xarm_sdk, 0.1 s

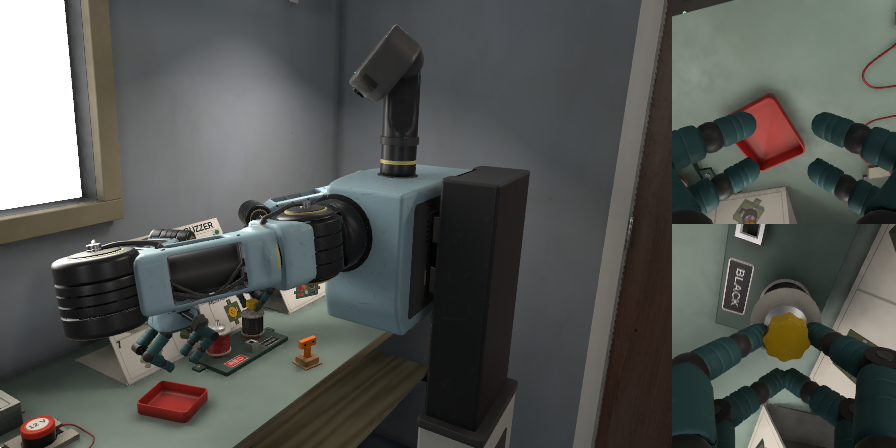R 491 -134 100, 0 0 -100, 95 30 0, 22, tips 19 -17 129, 19 21 131, -19 5 126, -19 -5 126. L 352 242 131, 0 0 -100, 23 97 1, 32, tips 19 24 109, 19 -24 109, -19 -24 110, -19 24 109. Base. Camera -341 834 622, 51 -82 -24, -85 -53 3
right.set_servo_cartesian([490.8, -134.3, 99.5, -180.0, 0.2, 107.4])
right.set_gripper_position(168)
right.move_thumb(18.6, -17.1, 129.4)
right.move_index(18.6, 21.1, 131.1)
right.move_middle(-18.6, 5.2, 125.7)
right.move_ring(-18.6, -4.6, 125.7)
left.set_servo_cartesian([351.6, 241.9, 131.4, 179.7, 0.0, 166.7])
left.set_gripper_position(243)
left.move_thumb(18.5, 24.0, 109.3)
left.move_index(18.6, -24.2, 109.1)
left.move_middle(-18.6, -24.4, 109.6)
left.move_ring(-18.6, 24.3, 109.2)
base.move(0.0, 0.0, 0.0)

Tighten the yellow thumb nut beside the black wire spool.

right.set_servo_cartesian([477.5, -133.0, 100.0, -179.9, 0.3, 69.4])
right.set_gripper_position(55)
right.move_thumb(19.1, 9.2, 115.8)
right.move_index(18.6, -22.6, 104.2)
right.move_middle(-18.6, -19.6, 108.4)
right.move_ring(-18.6, 19.5, 109.2)
left.set_servo_cartesian([351.2, 241.7, 131.6, 179.7, 0.0, 166.7])
left.set_gripper_position(242)
left.move_thumb(18.5, 23.9, 109.4)
left.move_index(18.6, -24.5, 109.2)
left.move_middle(-18.6, -24.3, 109.7)
left.move_ring(-18.6, 24.5, 109.3)
base.move(-0.1, 0.2, 0.0)
